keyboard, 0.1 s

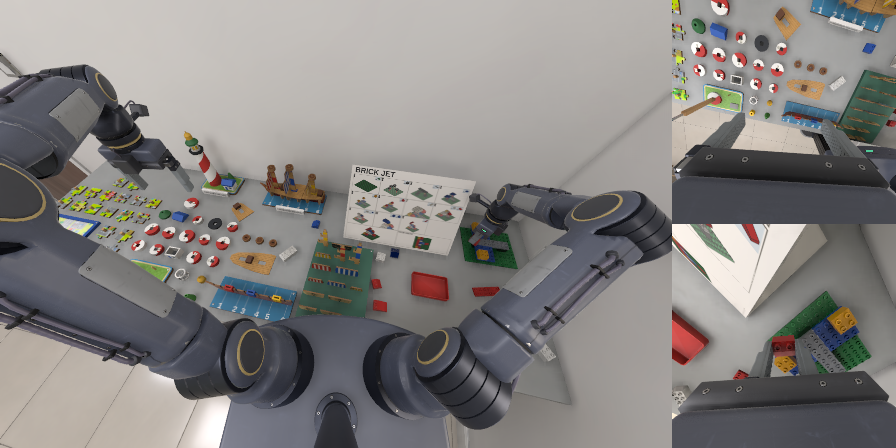R 515 710 425, 0 100 0, 73 0 68, 31. L -428 408 397, 0 100 0, 100 0 -6, 110. Base. Camera 806, 0 83 56, 100 0 0

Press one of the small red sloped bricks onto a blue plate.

R> d11 w7 q4 x31
